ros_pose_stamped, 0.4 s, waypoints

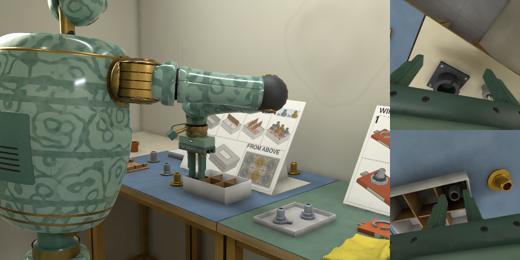R 356 -229 54, 1 0 -100, 27 96 0, 29. L 452 353 96, 0 -1 -100, -1 100 -1, 110. Base. Camera -888 -965 471, 84 50 -19, 51 -86 0
right_pose: {position: {x: 0.3557, y: -0.2294, z: 0.0542}, orientation: {x: 0.135, y: 0.991, z: 0.001, w: 0.003}}
right_gripper: {position: 0.0295}
left_pose: {position: {x: 0.4517, y: 0.3527, z: 0.0956}, orientation: {x: 0.004, y: -1.000, z: 0.005, w: 0.000}}
left_gripper: {position: 0.1100}
base: {forward: 0.0000, left: 0.0000, turn_left: 0.000}

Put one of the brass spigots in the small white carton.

right_pose: {position: {x: 0.3788, y: -0.2163, z: 0.1012}, orientation: {x: 0.069, y: 0.998, z: -0.004, w: 0.004}}
left_pose: {position: {x: 0.4517, y: 0.3529, z: 0.0955}, orientation: {x: 0.004, y: -1.000, z: 0.005, w: 0.000}}
